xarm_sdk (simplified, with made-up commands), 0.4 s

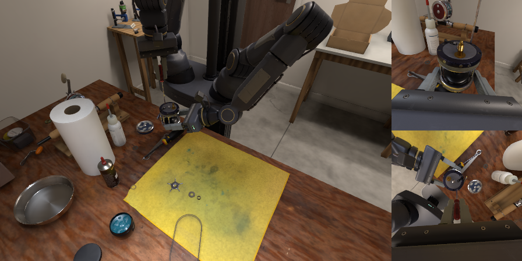R 405 66 243, 0 1 -100, 79 -61 -1, 11. L 412 99 72, 30 -89 -34, -95 -32 -1, 69. Base. Camera 863 514 594, -60 -41 -69, -56 83 0
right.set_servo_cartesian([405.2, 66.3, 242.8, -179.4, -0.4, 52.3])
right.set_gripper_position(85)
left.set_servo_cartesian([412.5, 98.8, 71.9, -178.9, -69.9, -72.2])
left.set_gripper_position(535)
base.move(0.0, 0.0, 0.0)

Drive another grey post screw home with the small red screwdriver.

right.set_servo_cartesian([405.0, 66.9, 248.1, -179.6, -0.7, 58.7])
right.set_gripper_position(0)
left.set_servo_cartesian([412.3, 99.1, 73.2, -179.3, -70.4, -71.9])
left.set_gripper_position(459)
